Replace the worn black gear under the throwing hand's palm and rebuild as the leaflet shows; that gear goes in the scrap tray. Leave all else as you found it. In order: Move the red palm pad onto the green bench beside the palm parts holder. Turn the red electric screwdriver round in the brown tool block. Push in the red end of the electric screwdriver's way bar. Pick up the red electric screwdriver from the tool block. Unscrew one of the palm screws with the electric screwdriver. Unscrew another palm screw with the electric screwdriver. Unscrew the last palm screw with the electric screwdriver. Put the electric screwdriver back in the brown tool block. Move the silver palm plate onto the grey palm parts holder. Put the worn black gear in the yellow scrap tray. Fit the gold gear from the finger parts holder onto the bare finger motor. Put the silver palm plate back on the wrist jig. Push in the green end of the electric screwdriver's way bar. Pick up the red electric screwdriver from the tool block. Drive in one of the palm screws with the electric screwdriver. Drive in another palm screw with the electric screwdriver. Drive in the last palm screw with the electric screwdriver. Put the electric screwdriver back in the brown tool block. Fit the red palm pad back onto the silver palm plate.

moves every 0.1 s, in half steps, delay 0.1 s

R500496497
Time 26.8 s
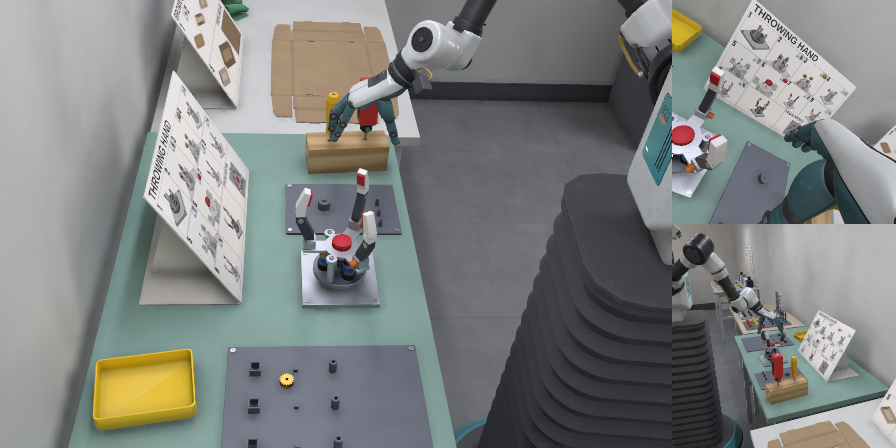C541 R526692532500600500400500506096t515488623i521606624m504606625r487607622l472604602e600586560

Rm500498500
Ri498500500m500481499r500489501l500498501
R503498498i496500500m500456485r500458494l502476507
Ri495500500m502444462r502436467l506446496
Rm502458456r503448447l507438468
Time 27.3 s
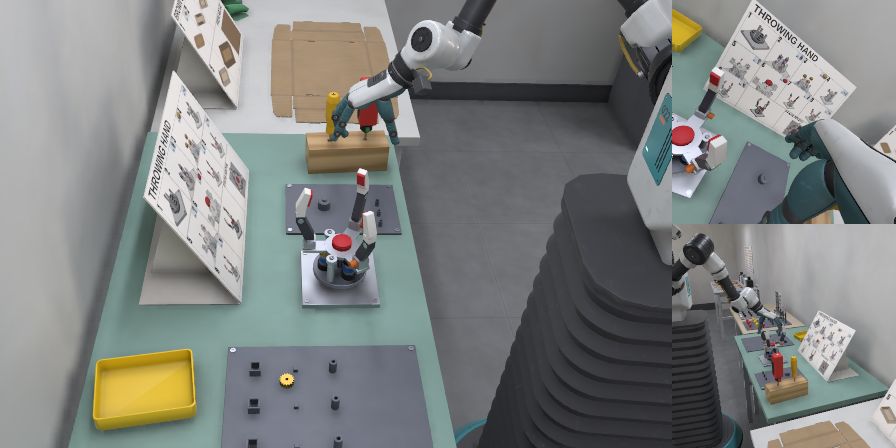C541 R526692532500600500400500506081t515488623i518606624m504562610r488564615l474579609e600586560

Ri498500500m502481468r502475456l504461454
Rl502488462
Rm500498493
Rm500500495r500501495l501500494
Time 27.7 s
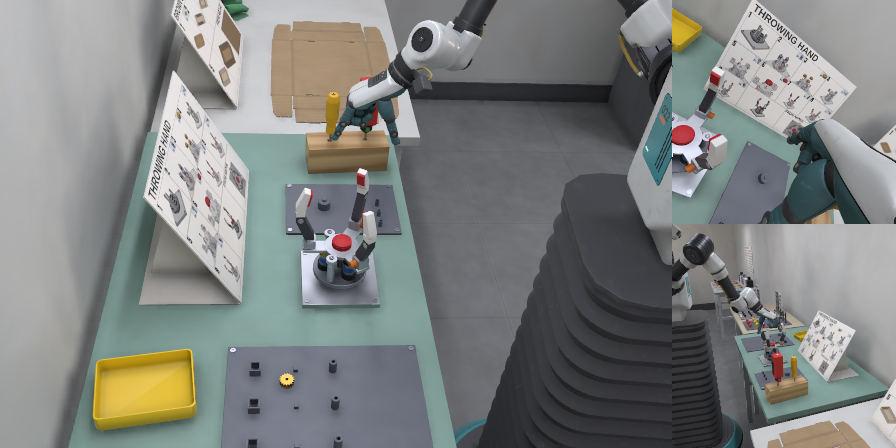C541 R526692532500600500400500506072t515488623i516605624m506543578r490539571l479539562e600586560

R500484497r500500498l500500498
R500466497r500500498
R502442496r500500498
R503428498r500500498
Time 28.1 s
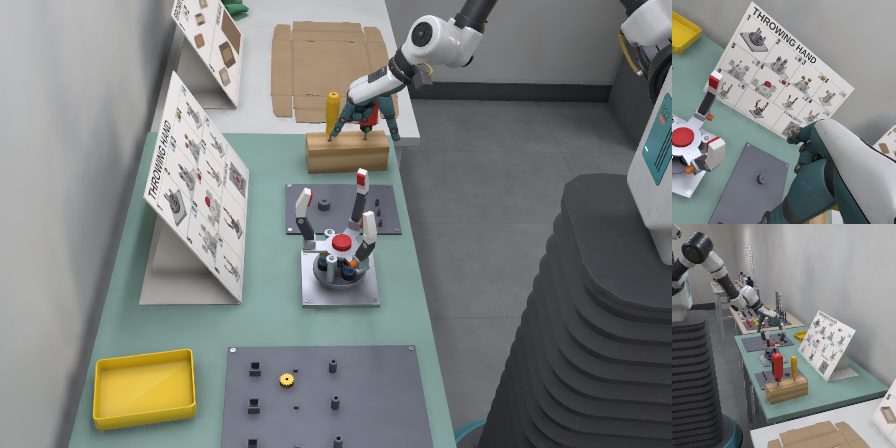C541 R526687532500600500400500506072t515488623i516605624m506544574r490540568l478539560e603583560

R503430498
R502444499r500501499
R500464497
hold
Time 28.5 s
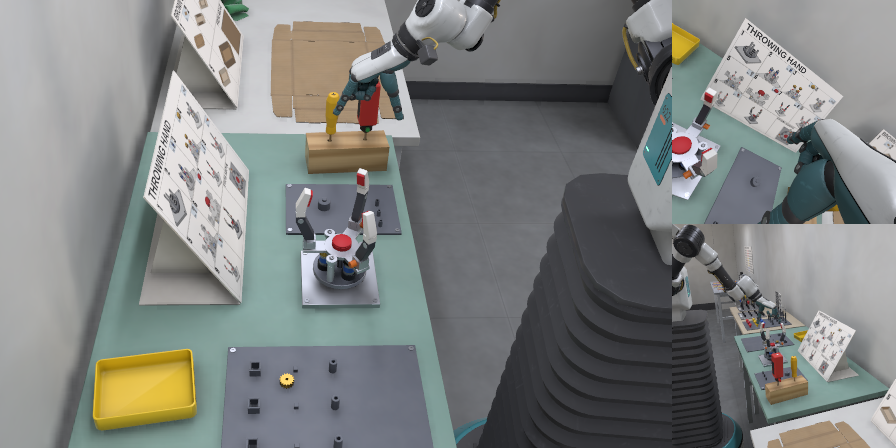C541 R526676532500600500400500506072t515488623i516605624m506544574r490540566l478539560e608577559

hold
hold
hold
R502496496
R504494495
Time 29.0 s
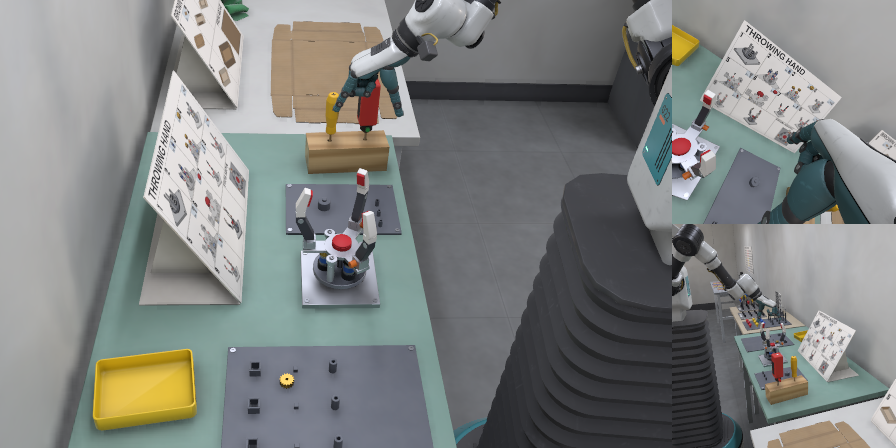C541 R526676532500600500400500506072t515488623i516605624m506544574r490540566l478539560e608577558

R502494493
hold
hold
hold
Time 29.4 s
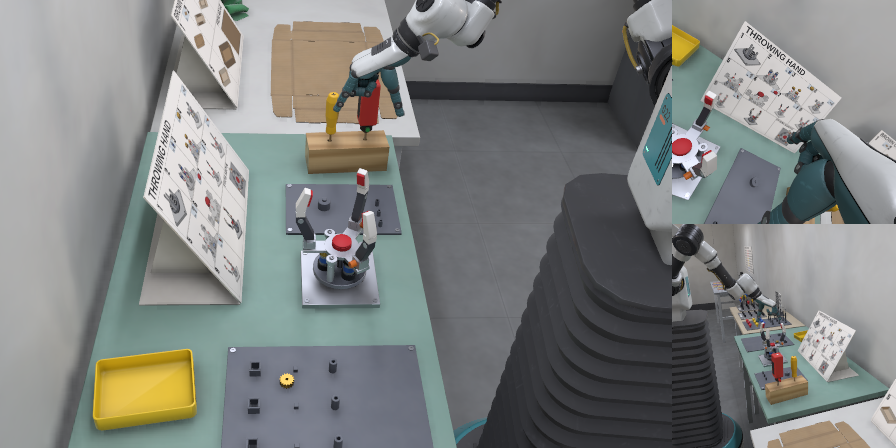C541 R526676532500600500400500506072t515488623i516605624m506544574r490540566l478539560e608577558

B499500501
B492499508
B478497522
B463495538
R516490498 B451493550
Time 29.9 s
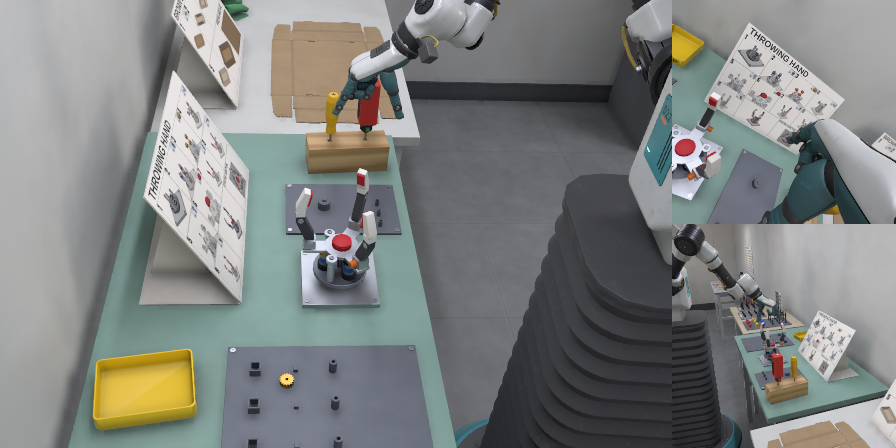C541 R526676529501600500400501503072t515488623i516605624m506544574r490540566l478539560e610577558

B443491558
B440490560
B442490558
B451492550
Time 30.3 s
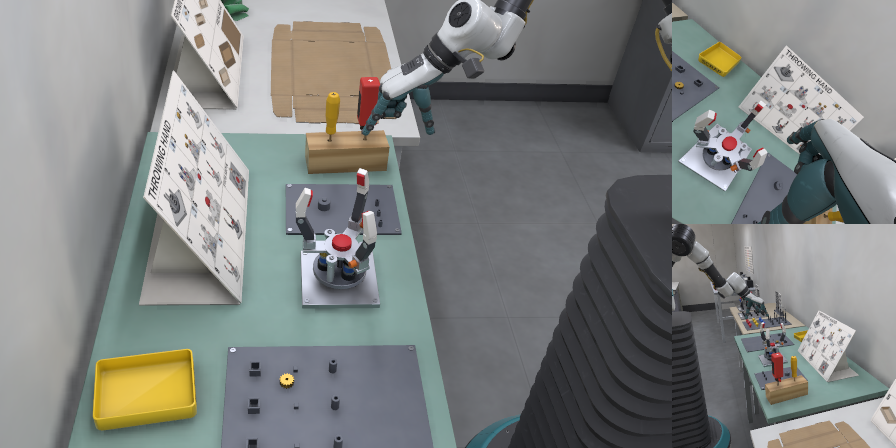C541 R541675513500600500401500488072t515488623i516605624m506544574r490540566l478539560e617577555

B464495537
B480497522
hold
hold
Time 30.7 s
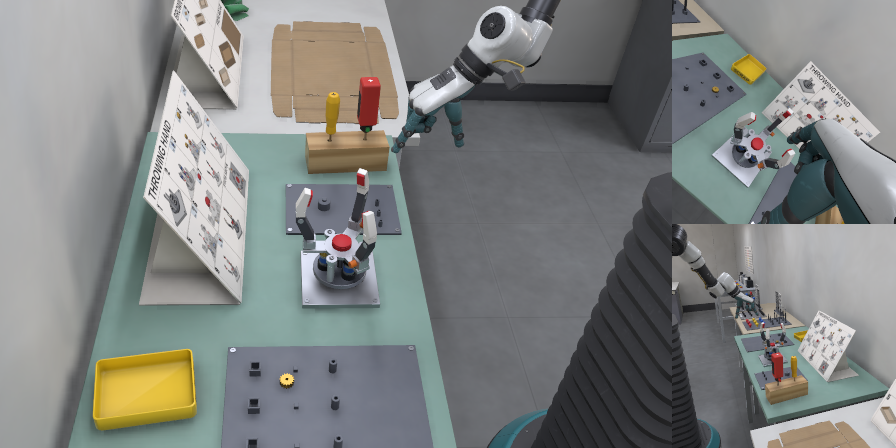C541 R552675504500600500403500477072t515488623i516605624m506544574r490540566l478539560e621577551

hold
hold
hold
hold
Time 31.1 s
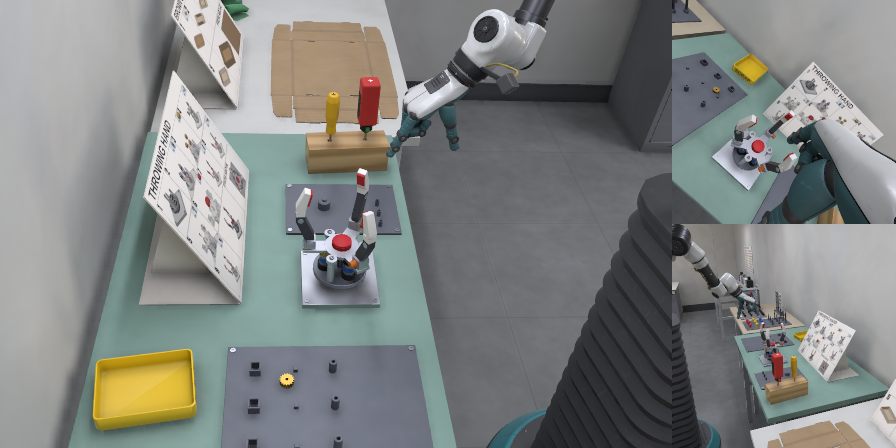C541 R549676502500600500403500477072t515488623i516605624m506544574r490540566l478539560e621577551

hold
hold
hold
R500502497
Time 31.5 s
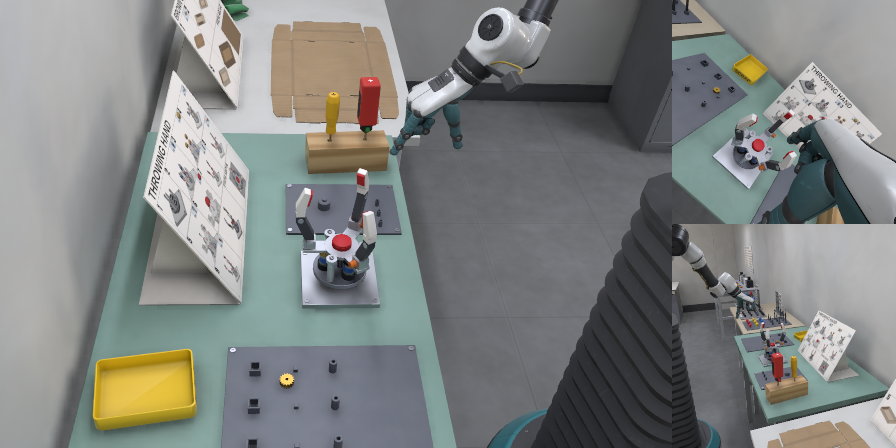C541 R551675503500600500403500477072t515488623i516605624m506544574r490540566l478539560e621577552

R502516499e500522507
R503534498e500540507
R503548498e499556506
R503544498e503554508
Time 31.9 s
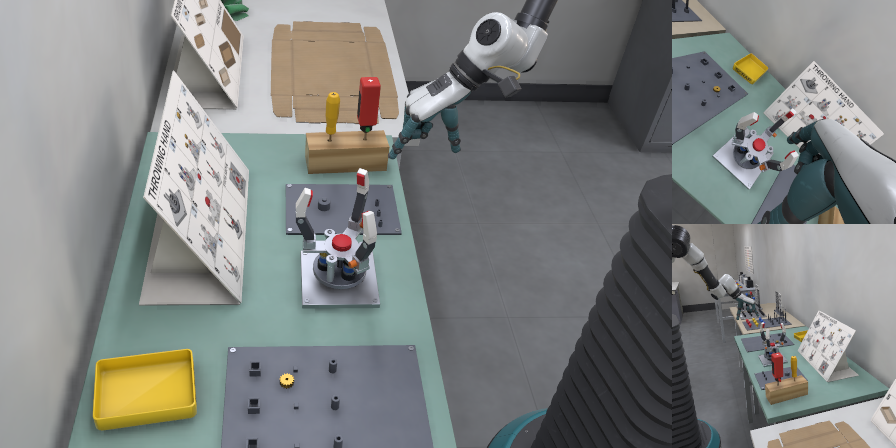C541 R550679503500600500403500477072t515488623i516605624m506544574r490540566l478539560e621580552

R500530497e505542506
hold
hold
R503492498
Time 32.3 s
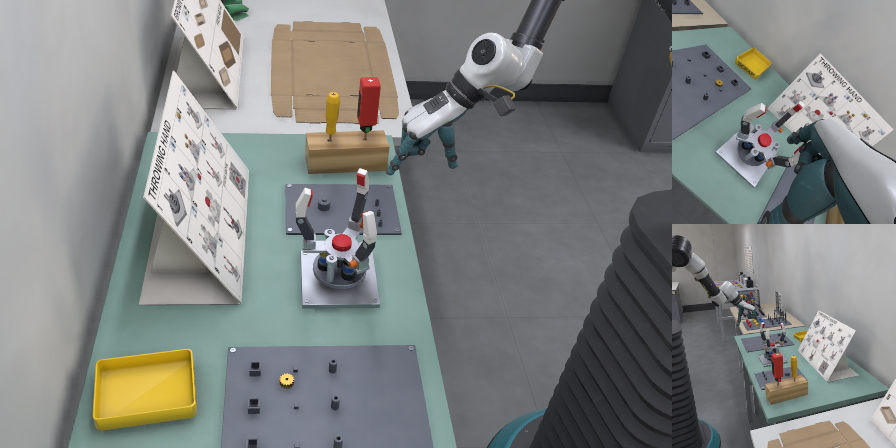C541 R550686503500600500403500477072t515488623i516605624m506544574r490540566l478539560e621588552

hold
hold
hold
hold
R497492502500500503500
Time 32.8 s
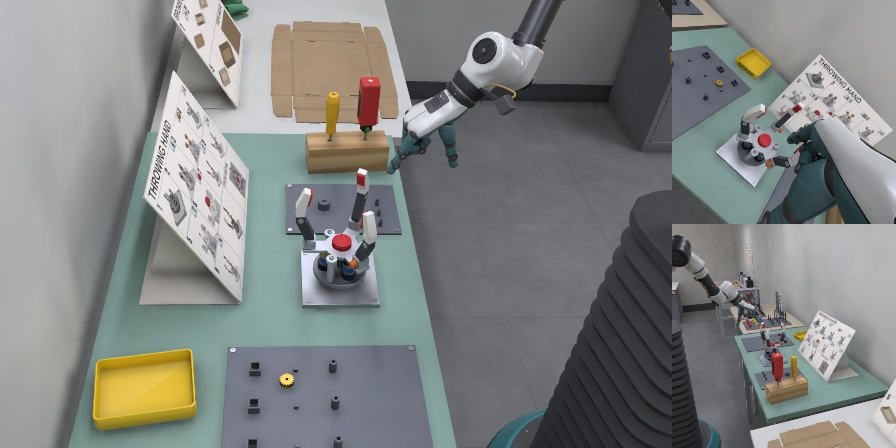C541 R550686503500600500403500477072t515488623i516605624m506544574r490540566l478539560e621587552

R491484509502502506500
R483474517503502510500
R477466527502504513500
R470458537503504518500
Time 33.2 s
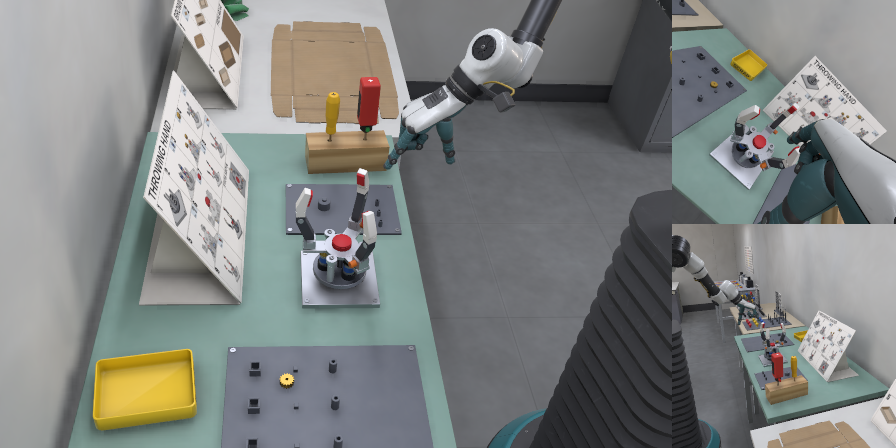C541 R548684505497600500403497477072t515488623i516605624m506544574r490540566l478539560e622588554

R465450548505506521500
R462442557508508524500
R460434567509510526500
R461428575509514526500
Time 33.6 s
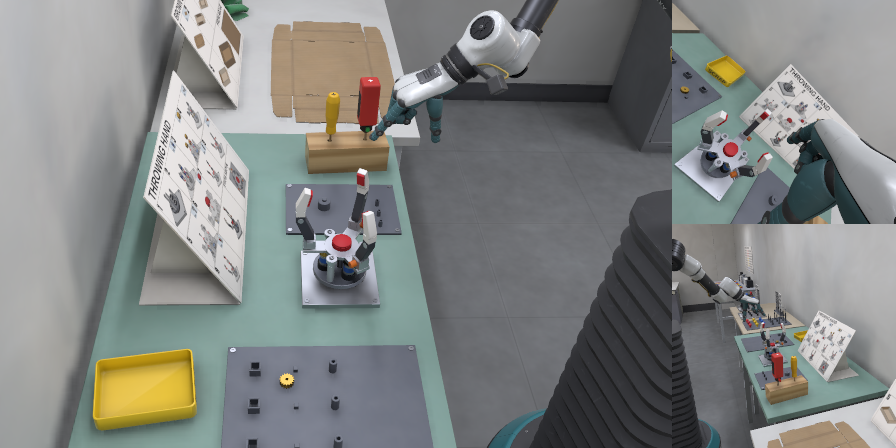C541 R541675513484599504403485481072t515488623i516605624m506544574r490540566l478539560e627591562

R465426585509516526500
R468426595510518527500
R474430603512520526500
R480434609512522523500
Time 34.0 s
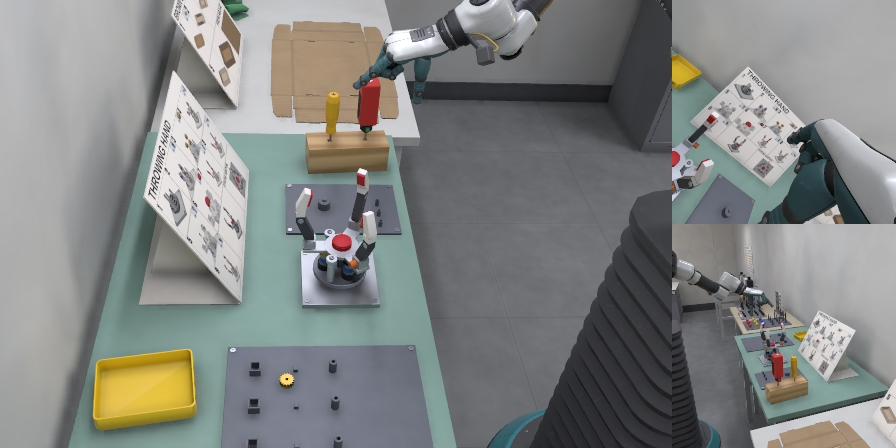C541 R533661530468594511405470489072t515488623i516605624m506544574r490540566l478539560e635598572

R488440613510524520500
R497448614510526517500
R503460612509528513500
R507474609506528508500
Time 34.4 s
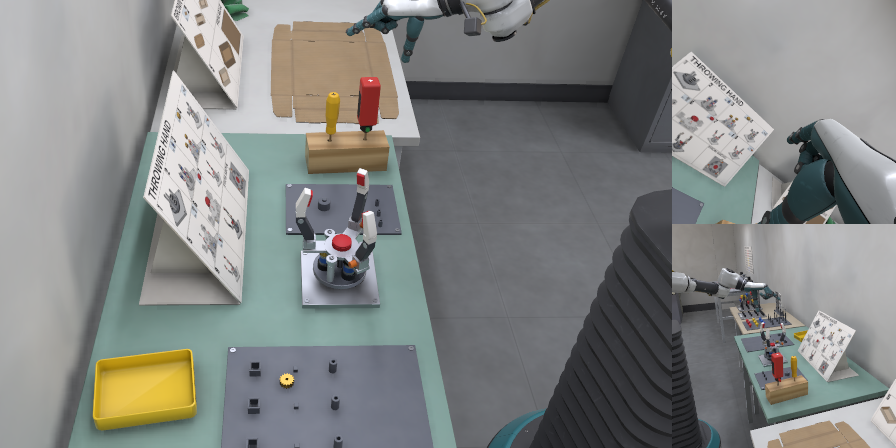C541 R530649555458587524410456502072t515488623i516605624m506544574r490540566l478539560e644618584

R511488601505528504500
R516502590502526499500
R517514577501524494500
R516528563497520490500
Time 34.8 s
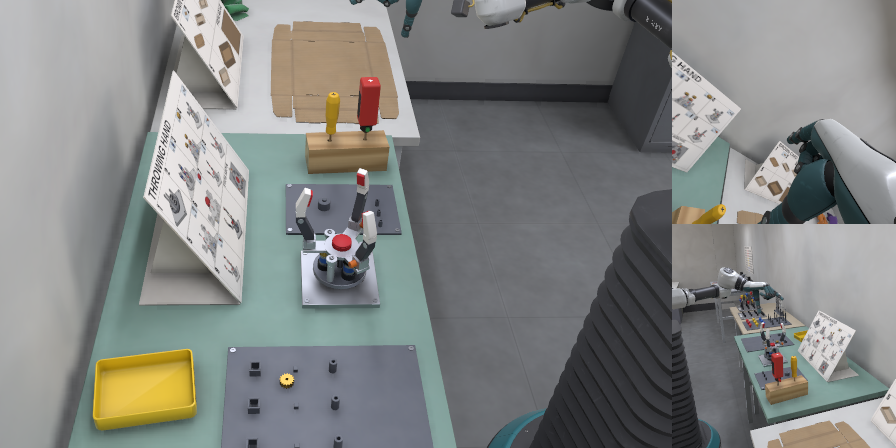C541 R532648574461586533413454517072t515488623i516605624m506544574r490540566l478539560e645638587

R514536547498516487500e475612479
R512544531495512484500e465614469
R508546511493508480500e459604461
R505548496492504479500
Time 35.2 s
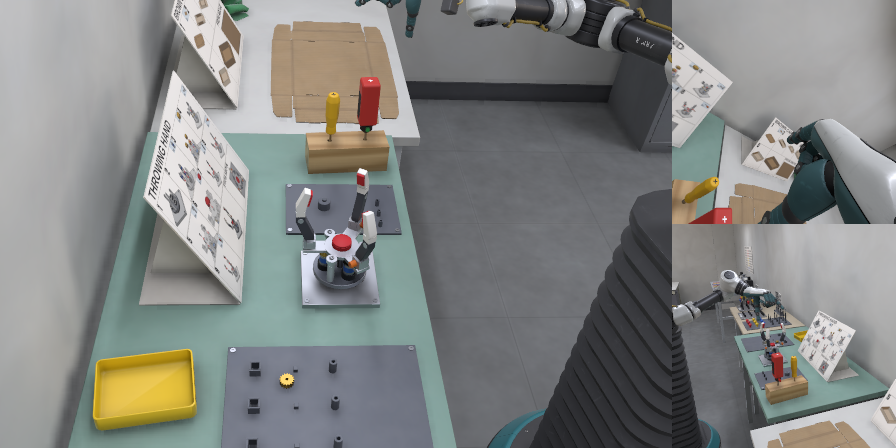C541 R535655583473590533411463527072t515488623i516605624m506544574r490540566l478539560e639657582

R501546482489500478500
R499544468489496478500
R497538462492492479500
R494534455493490480500
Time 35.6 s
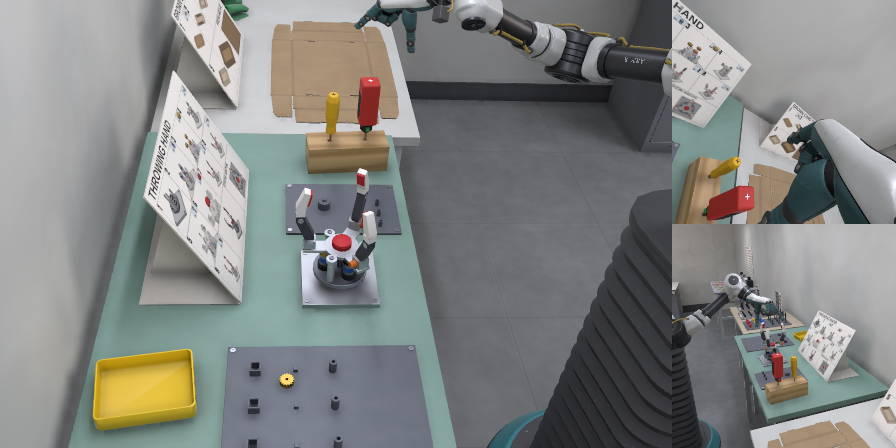C541 R536664581484595527407476528072t515488623i516605624m506544574r490540566l478539560e632668574

R495528452491488481500
R494522448493488483500
R495516449494488485500
R495512452495488486500
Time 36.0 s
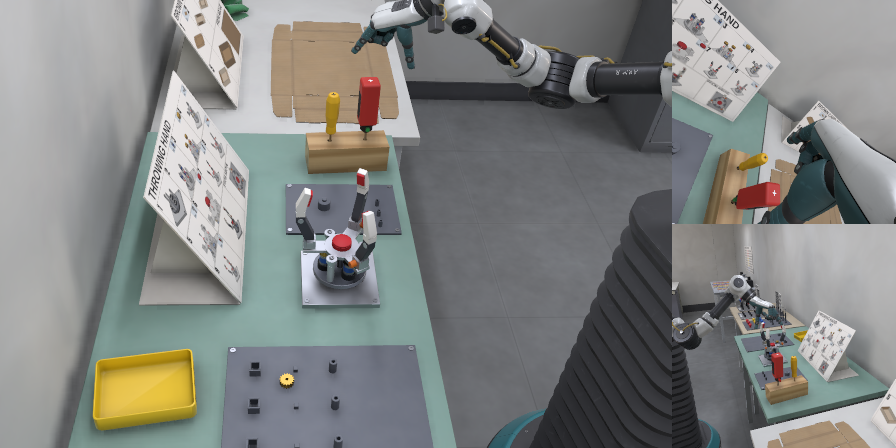C541 R535671571495598521403491521072t515488623i516605624m506544574r490540566l478539560e621677561

R497508458495488489500
R498504464496490491500
R499500471496492495500
R500498480498494497500
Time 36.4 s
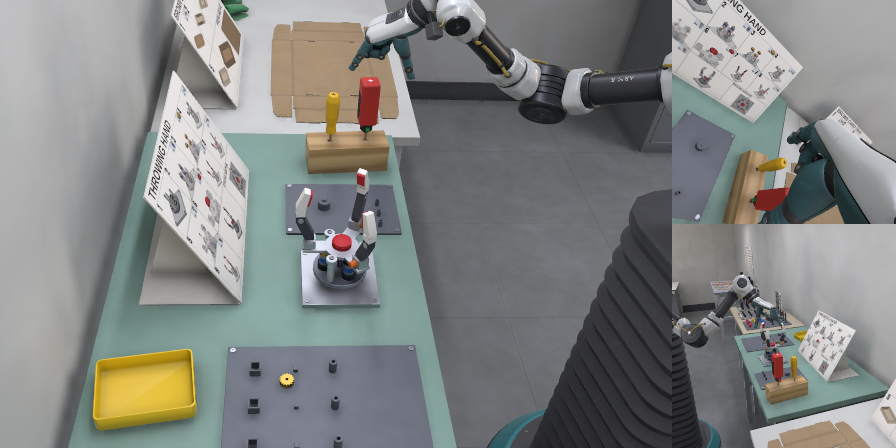C541 R534673563501598518401499514072t515488623i516605624m506544574r490540566l478539560e616678554

R502498489499496498500
hold
hold
hold
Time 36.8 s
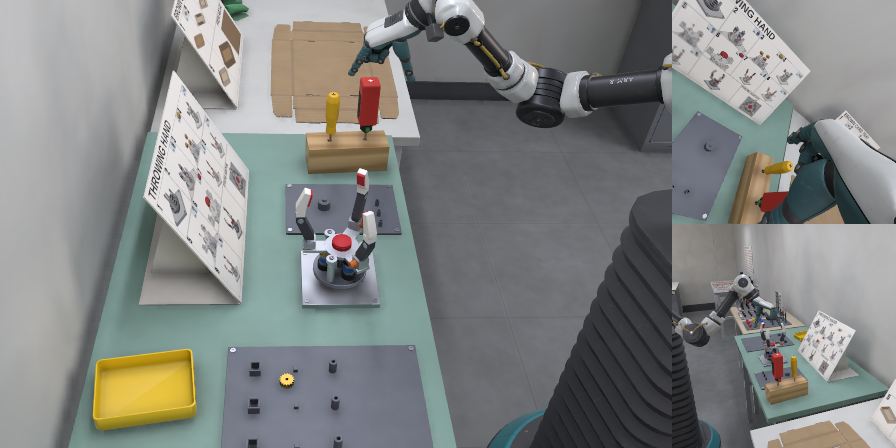C541 R534673561502599517401500512072t515488623i516605624m506544574r490540566l478539560e616679554

hold
hold
R503494498
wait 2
R496502474500504500500t500510501i499490501
R489510444497508500500t500512501i499489501
R480520411496512501500t500513501i500487501
R475524394494516502500t500510497i500487491
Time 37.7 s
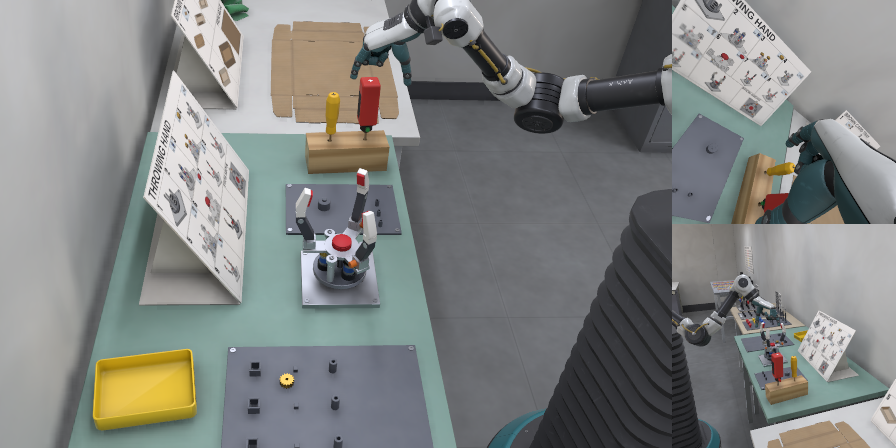C541 R533674557502599516401500514059t515496624i515597625m506544574r490540566l478539560e613681548

R472528384494518502500t500511491i500487486
R473526381494518502500t501513483i501489483
R474526383494518502500i500497492
R474528383494518502500t500504492i501497496
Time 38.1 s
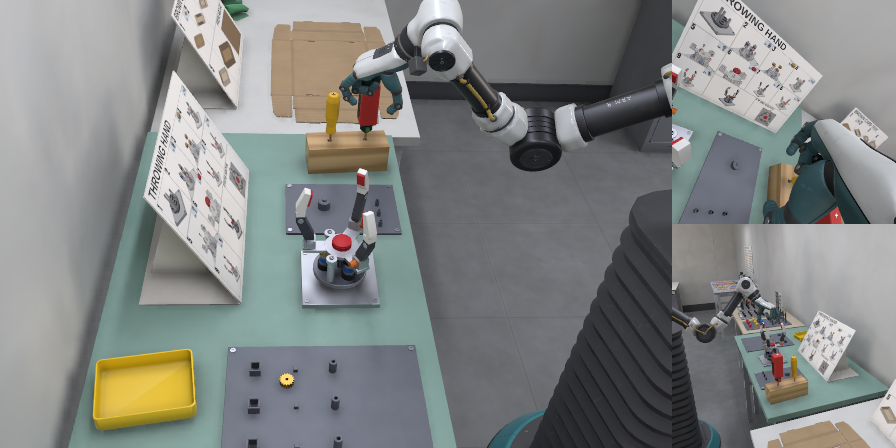C541 R527680537503599512403500525036t516511616i515580612m506544574r490540566l478539560e607686525

R473528386494518502500t499501500i500498500
R472528384494518502500t499507500i501492497m500500498r500500498l501500498
R473526386492518503500t500503499i500498500m500500499r500499500l501500500
R475526392495516504500t501509496i501494497m500500498r500500498l500500498
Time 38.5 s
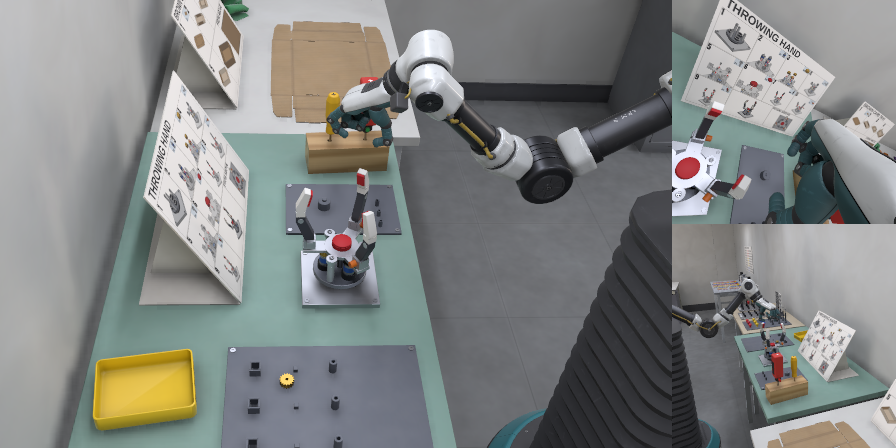C541 R521686512503600507407500538026t515518609i516574607m506544573r490540565l479539559e605686498

R481520413495512504500t500497498i499504500m500500501r500500501l500500501
R487514435497508502500
R495504466i499505501
R499502486498502501500t500498500
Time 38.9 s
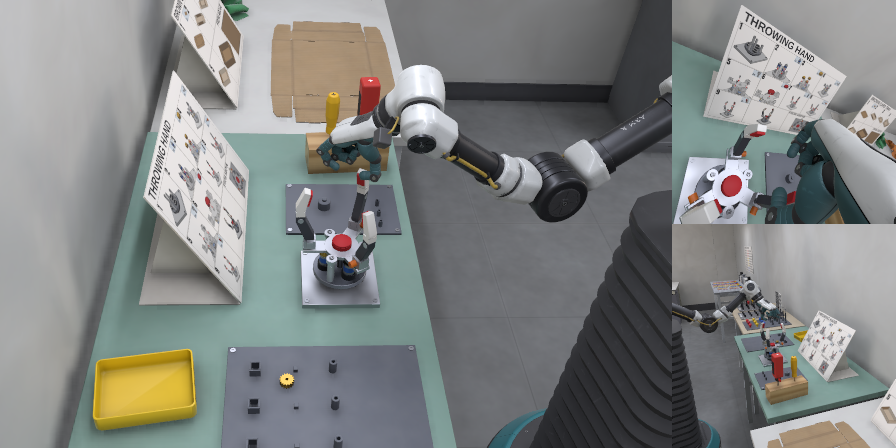C541 R517690496502600503411500545028t516517607i516576607m506544574r490540566l479539559e606684488

hold
hold
R503496498
R503508498
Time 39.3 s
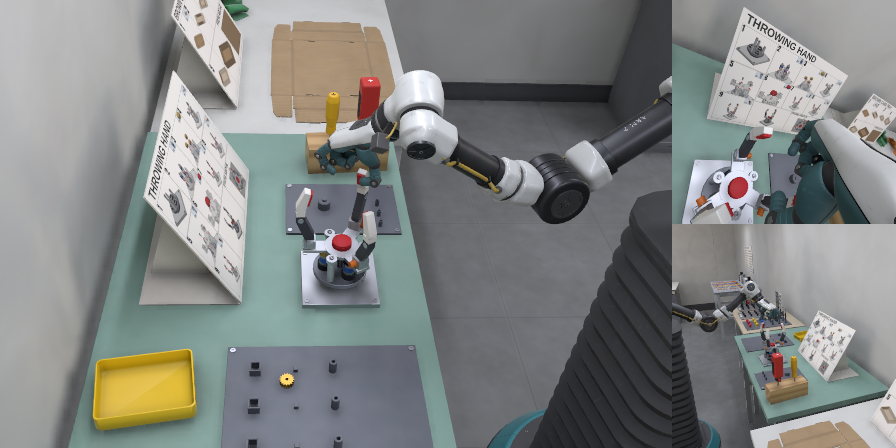C541 R517691496501600503411500545029t516517607i516577607m506544574r490540566l479539560e606684488

R502530496
R500560497
R502584499500502500500
R502602499
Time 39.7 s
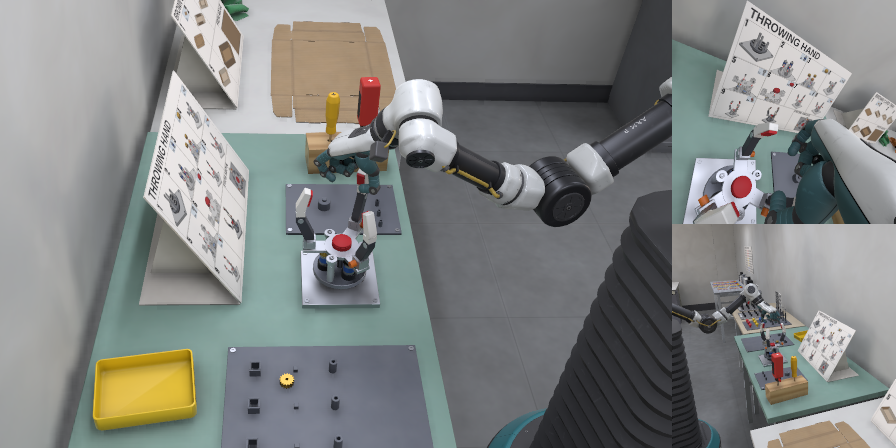C541 R517698495502600503411500545029t516517607i516577607m506544574r490540566l479539560e609688488

R502606499499500498500
R502604499
R503596500
R504580499
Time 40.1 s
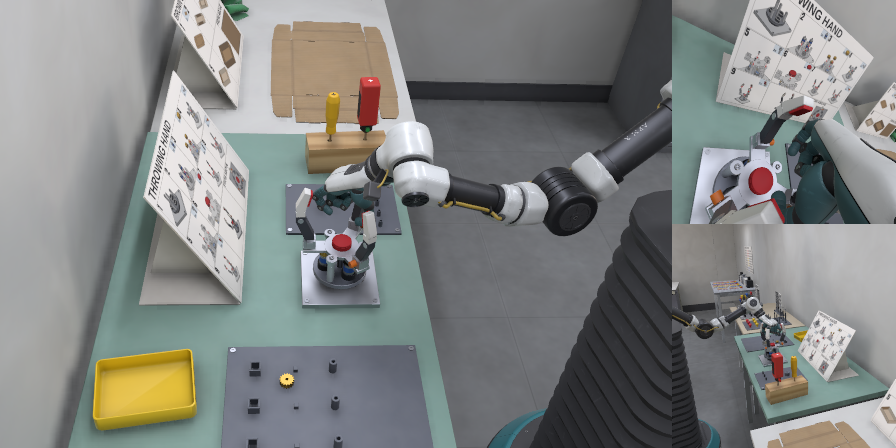C541 R517719495503600502411501545029t516517607i516577607m506544574r490540566l479539560e614694490

R503560498
R502538499
R503528498
R504518499
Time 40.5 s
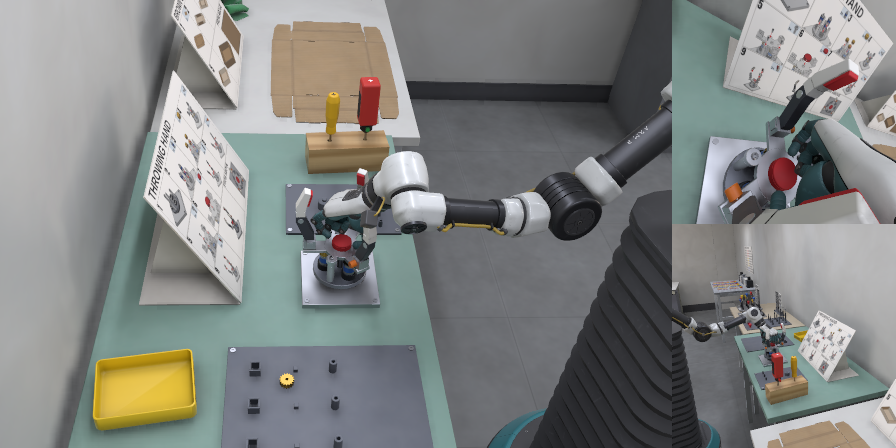C541 R517729495503600502411501545029t516517607i516577607m506544574r490540566l479539560e616696491

R503508498
R503508498
Ri500500501
hold
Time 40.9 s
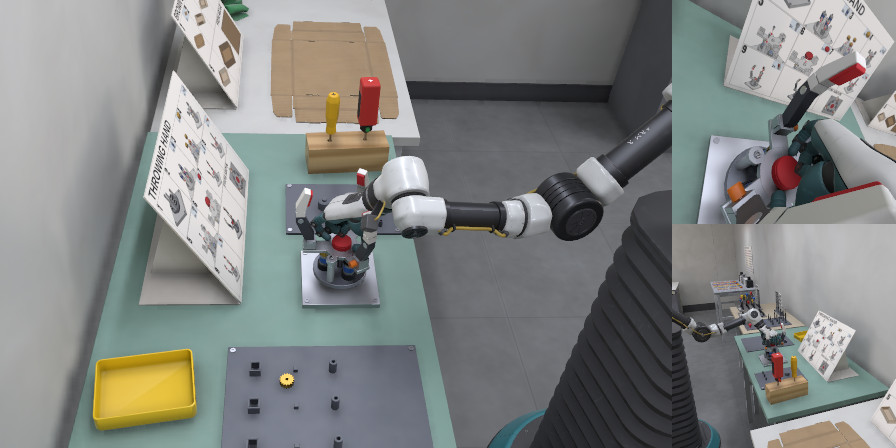C541 R517731495502600502411500545028t516517606i516577607m506544574r490540566l479539560e616696491

Rt501505500i500496501
R503508498500500497500
Ri500496501
Rt501503500i501496501
Rt500497500i500496501
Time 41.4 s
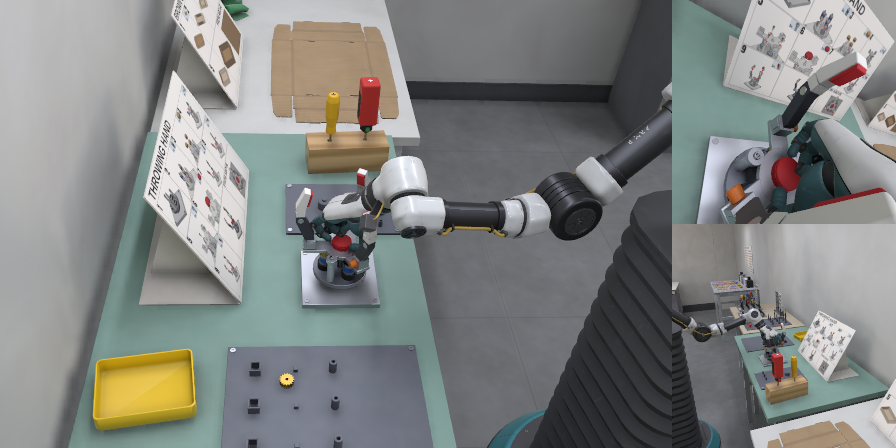C541 R516731496502600503411500546023t516521606i517574606m506544574r490540566l479539560e616696491

Ri500496501
Rt500497500i500496501
Ri500496501
Rt500502500i500498500
Rt501512498i502490497m500500498r500500498l500500498
Rt502520494i503483492m500500497r500500497l501500497
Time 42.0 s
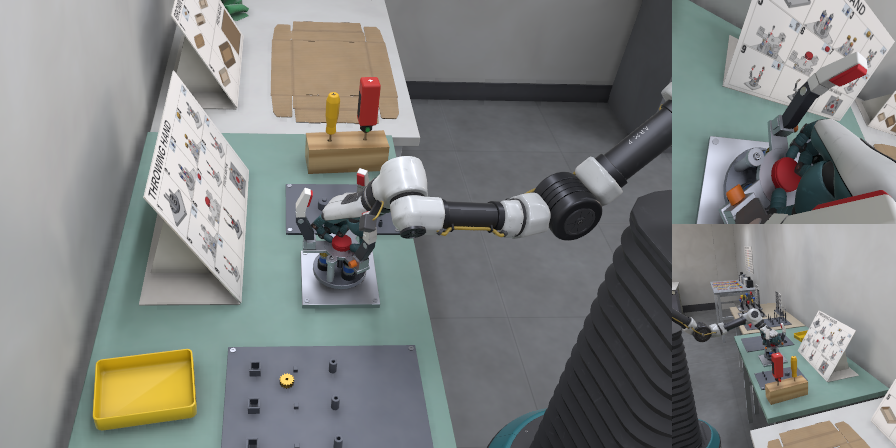C541 R516731496502600503411501546022t516520606i517569606m506544574r490540566l479539560e616696491

Rt502521493i503481491m500500497
R506506498500500500500t502521493i504479490m500500497r500500497l501501497
R506502498504500505500t502522492m500500497r500500497
R506500498507500510500t502521493i504479491m500500497l500500498
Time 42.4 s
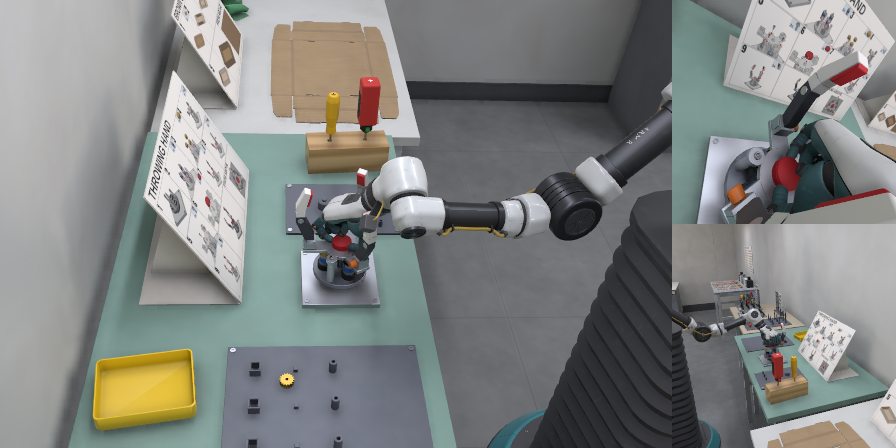C541 R516731496501600503411500546018t516524605i517569606m506544570r490540562l479540556e617697491

R505498496508500514500i504478490m500500497r500500497l500500498
R503496498508500514500
Ri504477488m501500497r500501497l500501498
R503498498504500505500
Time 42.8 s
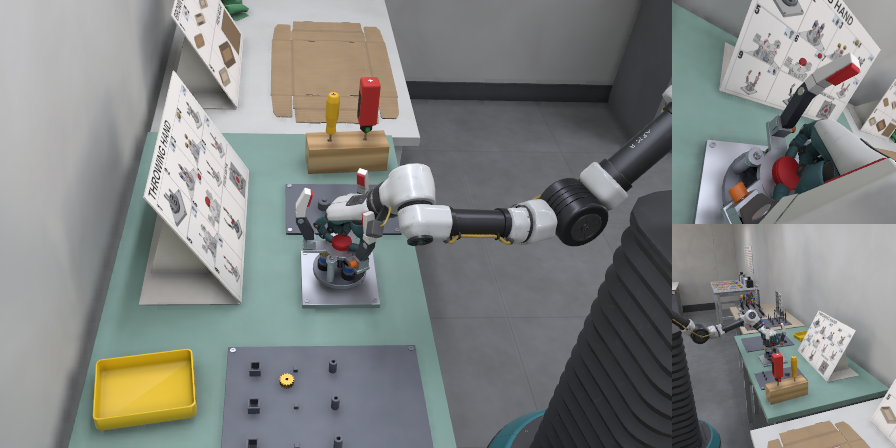C541 R516731496494600507411491546017t516524605i517569608m506544567r490540559l479540554e620699490

R503498498501500502500m500500497r500501498l500501498
hold
hold
R504486499496500491500t502515496i504481490m500501499r500501499l500501499
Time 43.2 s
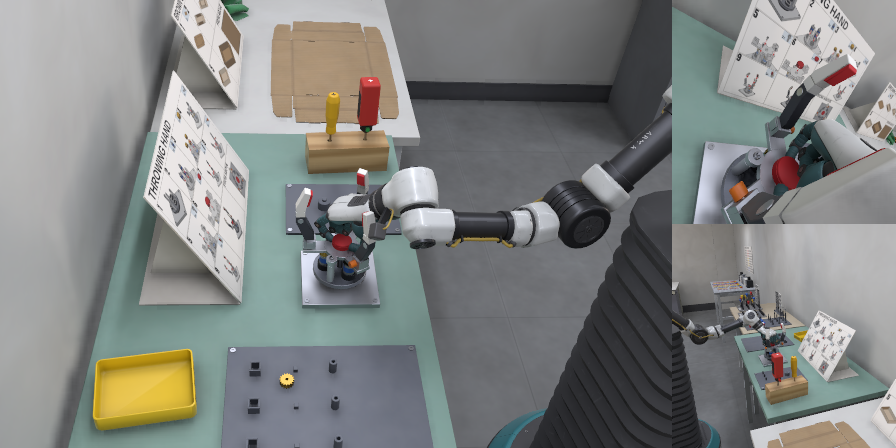C541 R516730496492599508412489545017t516524605i517569608m506544564r490541557l478541552e621700490

R503472498491498484500t501511498i503485493
R502446499491498484500t501508498i502487494
R503424498496500491500t501506498i501489495r499502499
R503400498t501505499i501491496
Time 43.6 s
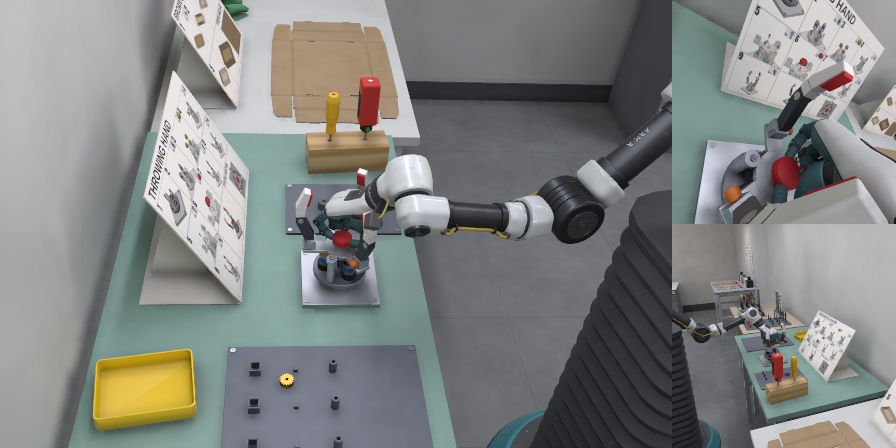C541 R517727495499600504411498545018t516524606i518569608m506545563r490542556l478542551e617697490

R503384498499500498500t500503499i501493497
R502372499t499502499i501494497
R506378498
R527406493502498499500
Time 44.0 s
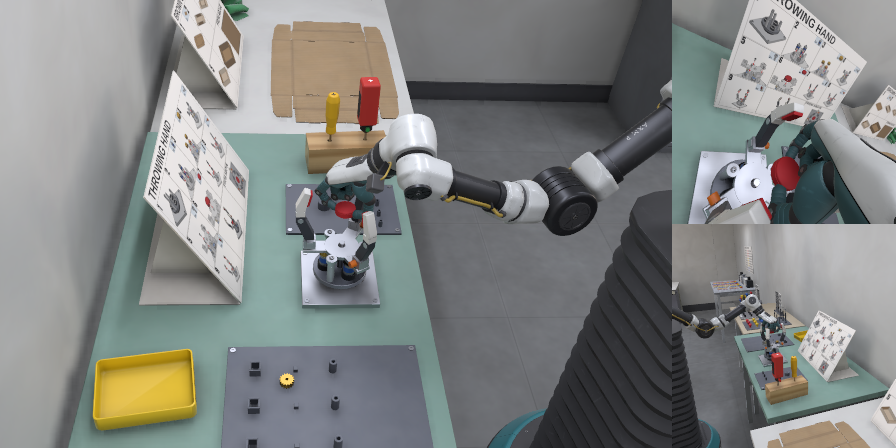C541 R517707495501600503411500545019t517523607i517569608m506545563r490543556l478542551e611691489

R552448487i501493497
R575506487503494498500t500504499i502491497
R585552495500492497500
R586584509500492497500t500505498
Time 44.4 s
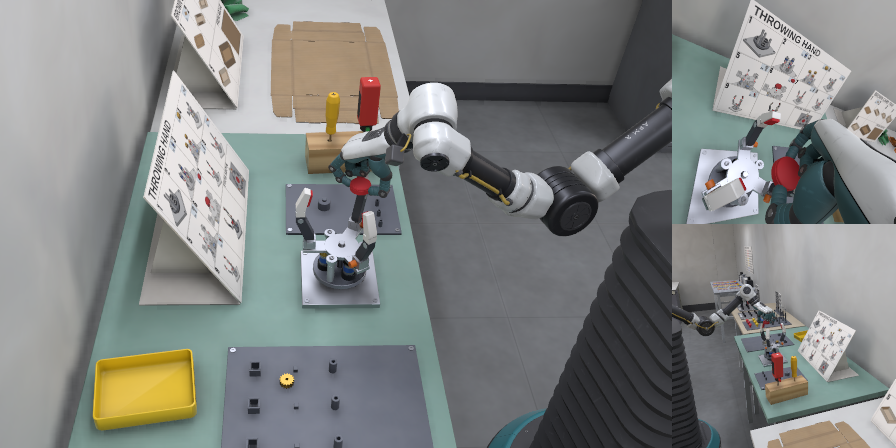C541 R525696494501600504410499544019t517523607i517569607m506545563r490543556l478542551e613691486

R578592522500492497500i501492497
R567594538502490499500
R560594548502490499500
R551592559500492500500
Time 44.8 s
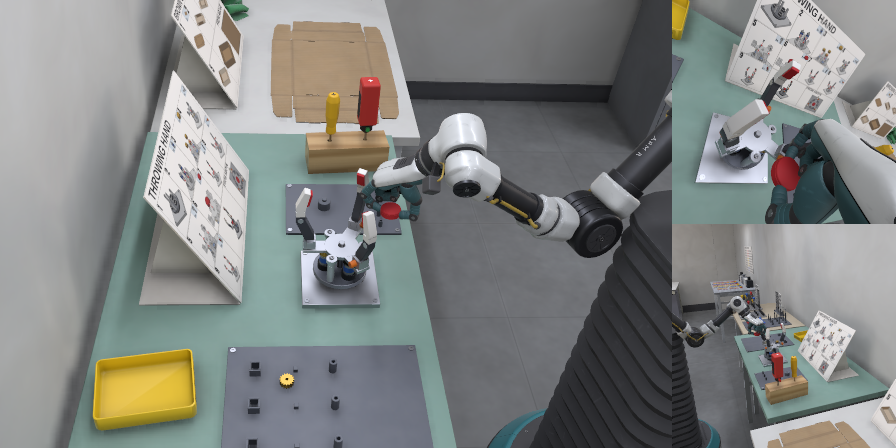C541 R541715499502600504407500537019t517523607i518569607m506545563r490543556l478542551e632708492

R544592567499492498500
R524590574498492501500
R507588577498492501500
R490590571498494501500
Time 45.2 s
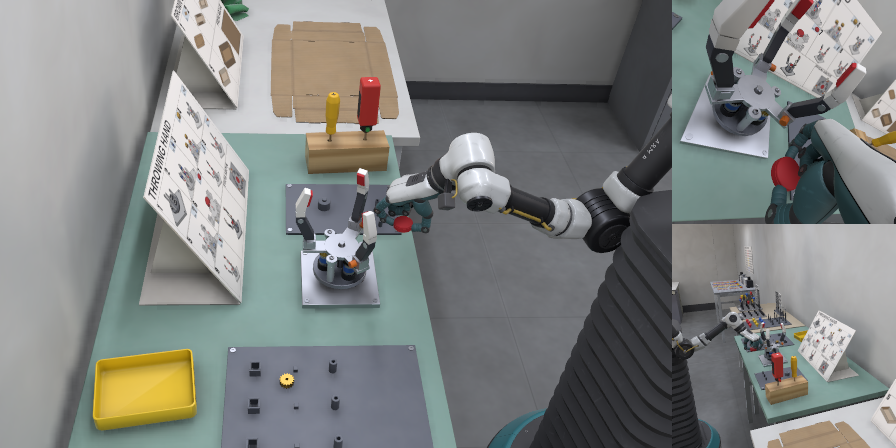C541 R547731510502600504406501533019t517523607i517569607m506545563r490543556l478542551e642714505

R485588558498494501500
R489580535
R495560514
R500540500
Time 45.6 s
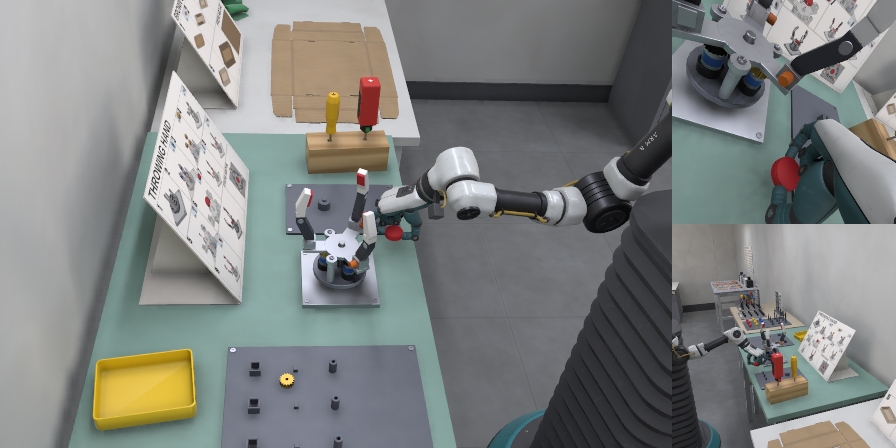C541 R545748522502600503404501529019t517523607i517569607m506545563r490543556l478542551e646715518

R502524496
R503512498
R502502499501500502500
R502498499
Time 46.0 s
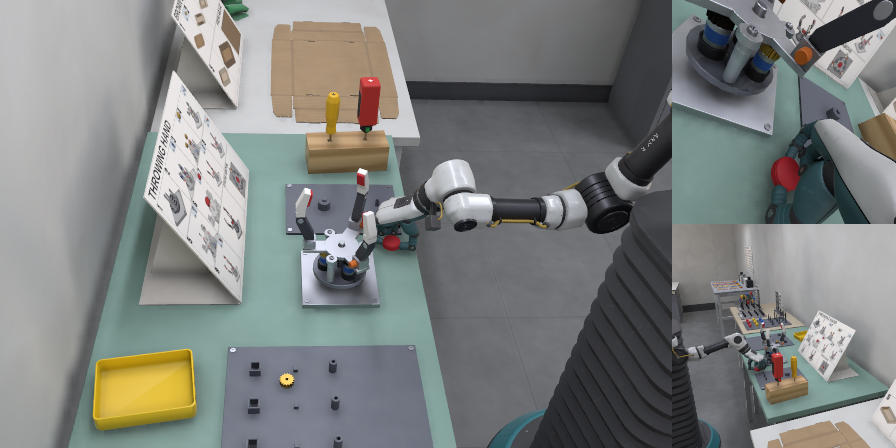C541 R544754522502600503404501529019t517523607i517569607m506545563r490543556l478542551e647715518

hold
hold
Rt500502499i501496498
Rt499500500i500499500
Rt500498500i500502500
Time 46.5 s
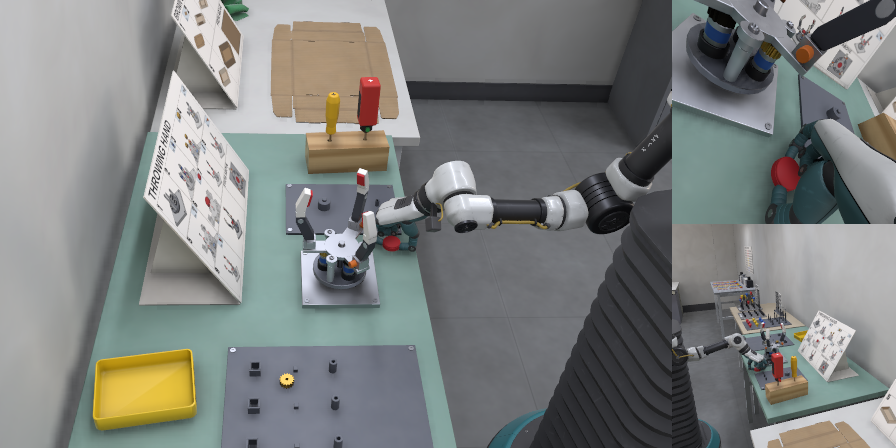C541 R544754522501600503404500529019t517523607i518569607m506545563r490543556l478542551e647715518

Rt499495500i499504500
Rt498493501i499507500m500499503r500499502l500499501
R502492499t499494500i499507500m500499507r501496504l501497503
R502474499t500498500i499504500m500498507r500499505l500499504
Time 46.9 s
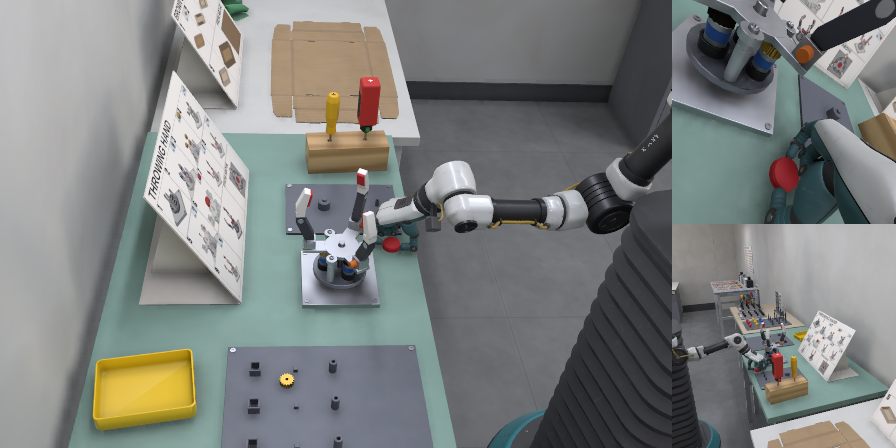C541 R544754522501600503404500529028t515517607i517575608m506544564r490543556l478542551e647715518

R502454499m500499507r500499503l501499506
R500444497m500500505r500500506l501499505
R500450497m500501504l501499504
R502468499r500499504
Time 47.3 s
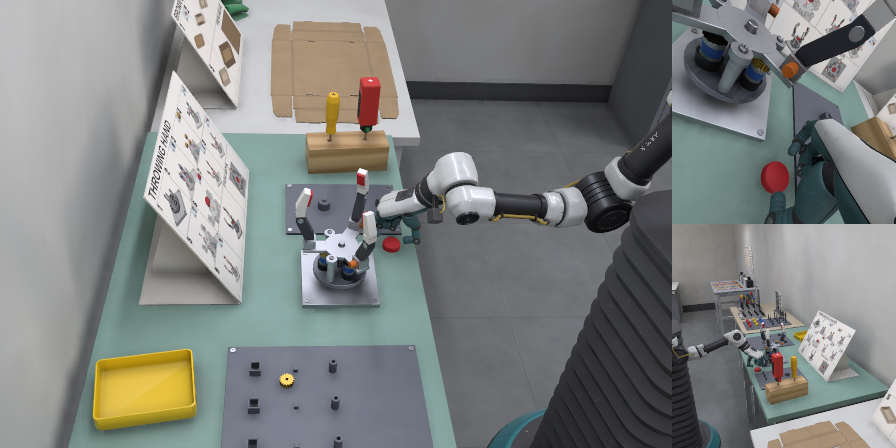C541 R544747522501600503404500529029t516516607i516578607m506543573r490540563l479539558e646715519

R502484499r500500502l500500501
Rl500500501
hold
hold
hold
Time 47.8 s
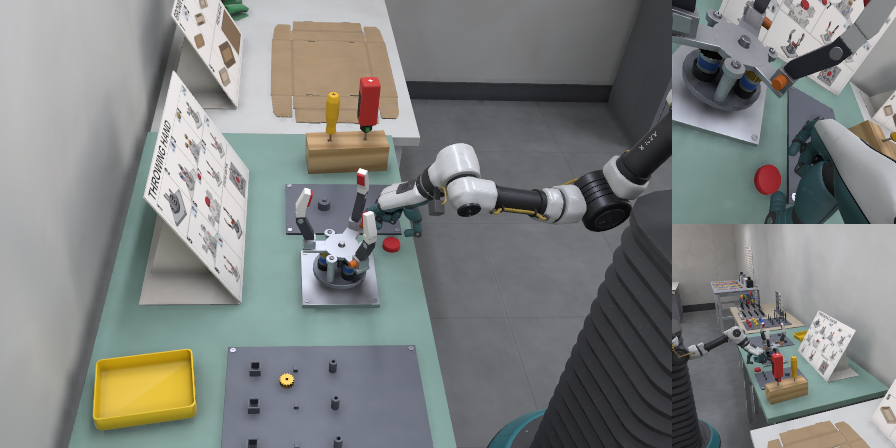C541 R545744522501600503404500529030t516516607i516578607m506544574r490540566l479539560e645715519

hold
R499498498
hold
hold
R502496499
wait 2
Rt501500501i500501502
Rt502496508i499507510
Rt502487515i499517516
